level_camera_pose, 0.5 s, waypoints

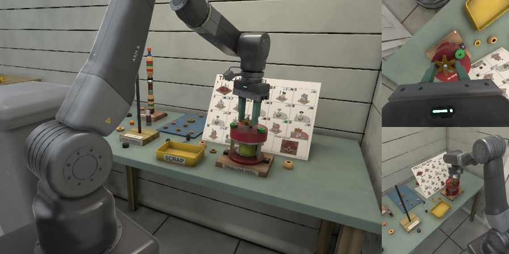R 186 250 794, 0 100 0, -55 0 84, 47. Base. Camera 417, 1 33 94, 100 -2 0
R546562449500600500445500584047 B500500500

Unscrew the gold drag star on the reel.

R546562449500600500442500581063
